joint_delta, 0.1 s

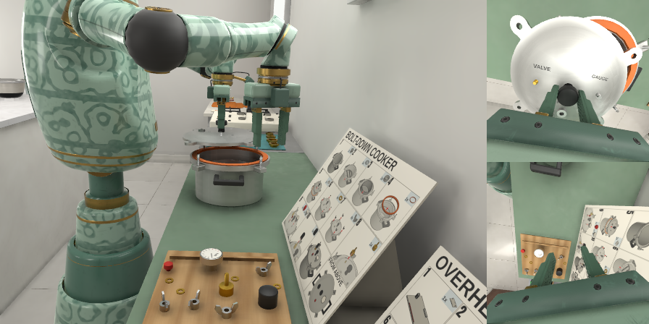R joints 69 65 -67 114 120 -116 -20, 413 -324 251, 0 1 -100, 97 26 0, 49. L joints 71 25 -80 119 116 -125 -53, 343 64 218, 0 0 -100, -12 -99 0, 35. Torso joints 414. Base. Camera 233 -1112 422, 15 95 -27, 99 -14 4

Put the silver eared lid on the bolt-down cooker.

R498501501499499502497500 L508464497460502501497490 B500500500
